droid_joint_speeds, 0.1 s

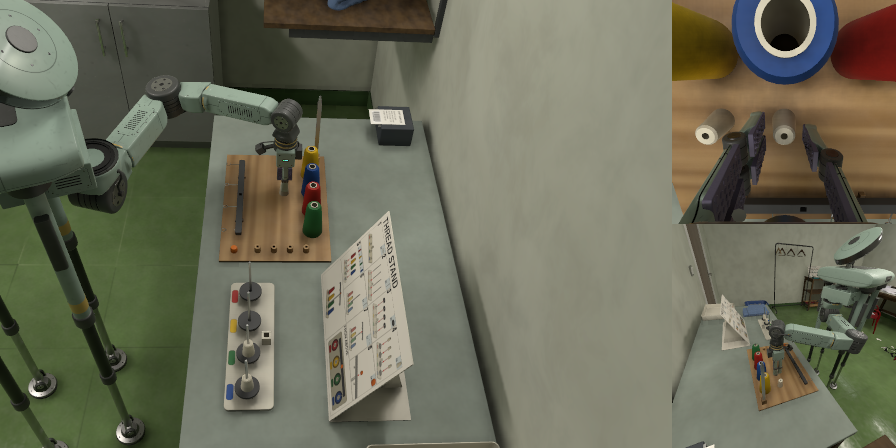R joints -54 94 83 100 85 97 154, 737 36 859, 0 0 -100, -35 -94 0, 38. Torso joints 615. Base. Camera 230 -1210 2187, 33 58 -74, 91 -41 8

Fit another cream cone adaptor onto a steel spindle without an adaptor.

[-0.01, -0.04, 0.05, 0.01, 0.05, -0.04, 0.01, 0.68, 0.000, 0.000, 0.000, 0.00]
